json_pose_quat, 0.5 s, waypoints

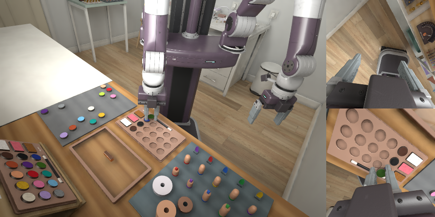R 405 -186 798, -1 -1 -100, -1 -100 1, 24. L 430 238 825, 0 0 -100, 0 -100 0, 94. Base. Camera 901 -189 1265, -76 7 -65, 2 100 8
{"right": {"position": [0.405, -0.186, 0.798], "rotation": [0.003, 1.000, -0.004, -0.005], "gripper": 0.024}, "left": {"position": [0.430, 0.238, 0.825], "rotation": [0.000, -1.000, 0.000, 0.001], "gripper": 0.094}, "base": [0.000, 0.000, 0.000]}

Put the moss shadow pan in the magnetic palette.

{"right": {"position": [0.410, -0.176, 0.793], "rotation": [0.001, 1.000, -0.003, -0.004], "gripper": 0.000}}
